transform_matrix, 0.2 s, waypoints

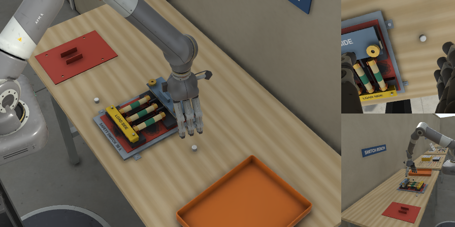R 603 -50 990, 0 0 -100, -13 -99 0, 152, tips 0 -91 175, 30 88 178, 0 87 179, -30 88 178. Base. Camera 136 -1093 2293, 25 61 -75, 91 -42 -4
matrix: 0.991 -0.131 0.003 0.603 -0.131 -0.991 -0.001 -0.050 0.003 0.000 -1.000 0.990; gripper: 0.152; thumb: 0.000 -0.091 0.175; index: 0.030 0.088 0.178; middle: 0.000 0.087 0.179; ring: -0.030 0.088 0.178
base: 0.000 0.000 0.000

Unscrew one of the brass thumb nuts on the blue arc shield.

matrix: 0.974 -0.226 0.003 0.602 -0.226 -0.974 -0.001 -0.023 0.003 0.000 -1.000 0.995; gripper: 0.141; thumb: 0.000 -0.089 0.176; index: 0.030 0.077 0.178; middle: 0.000 0.076 0.179; ring: -0.030 0.076 0.178
base: 0.000 0.000 0.001
